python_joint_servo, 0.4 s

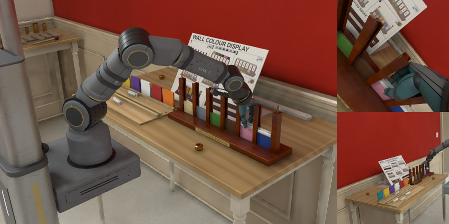R joints 64 37 41 93 -5 27 -35, 529 -225 863, -2 -2 -100, 100 5 -2, 11, tips 13 28 104, 17 52 105, 4 51 105. Torso joints 470. Base. Camera -419 -1017 1461, 56 72 -41, 78 -63 -5
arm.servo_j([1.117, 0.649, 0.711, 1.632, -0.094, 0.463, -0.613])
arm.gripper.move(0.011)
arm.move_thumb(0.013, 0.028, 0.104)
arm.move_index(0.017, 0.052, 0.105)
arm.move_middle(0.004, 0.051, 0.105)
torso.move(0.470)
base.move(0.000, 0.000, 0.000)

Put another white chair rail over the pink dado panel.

arm.servo_j([1.119, 0.645, 0.713, 1.631, -0.093, 0.467, -0.613])
arm.gripper.move(0.015)
arm.move_thumb(0.013, 0.026, 0.105)
arm.move_index(0.017, 0.054, 0.105)
arm.move_middle(0.003, 0.054, 0.106)
